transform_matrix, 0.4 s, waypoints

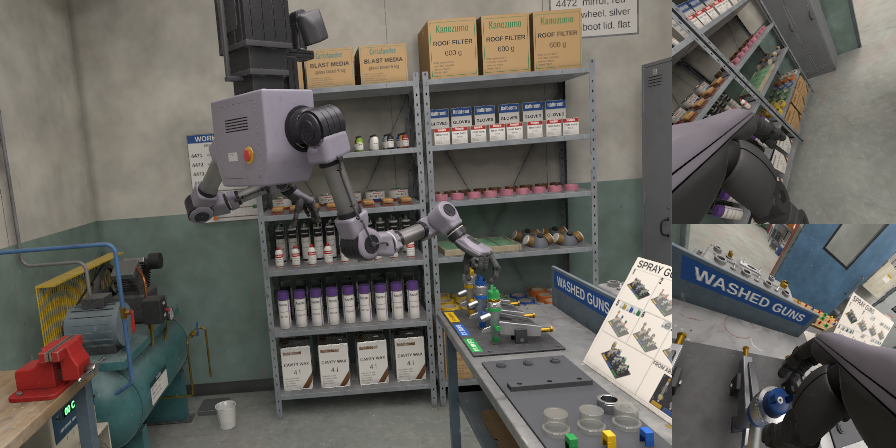R 492 -381 170, 0 0 -100, 33 -94 0, 57, tips 13 10 124, 24 82 125, 5 82 126, -11 40 61, -27 39 54. L 401 362 323, 0 0 -100, -100 0 0, 96, tips 15 12 123, 26 -105 124, 5 -106 125, -16 -106 122, -40 -102 103. Base. Camera -892 -1358 583, 64 76 -13, 76 -65 -8
right matrix: 0.943 0.333 0.000 0.492 0.333 -0.943 -0.002 -0.381 -0.001 0.002 -1.000 0.170; gripper: 0.057; thumb: 0.013 0.010 0.124; index: 0.024 0.082 0.125; middle: 0.005 0.082 0.126; ring: -0.011 0.040 0.061; little: -0.027 0.039 0.054
left matrix: 0.000 -1.000 0.000 0.401 -1.000 0.000 0.000 0.362 0.000 0.000 -1.000 0.323; gripper: 0.096; thumb: 0.015 0.012 0.123; index: 0.026 -0.105 0.124; middle: 0.005 -0.106 0.125; ring: -0.016 -0.106 0.122; little: -0.040 -0.102 0.103
base: 0.000 0.000 0.000

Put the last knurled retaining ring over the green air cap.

right matrix: 0.943 0.333 -0.002 0.493 0.333 -0.943 -0.002 -0.381 -0.003 0.001 -1.000 0.214; gripper: 0.056; thumb: 0.014 0.011 0.124; index: 0.023 0.082 0.125; middle: 0.005 0.082 0.125; ring: -0.011 0.040 0.065; little: -0.027 0.038 0.060
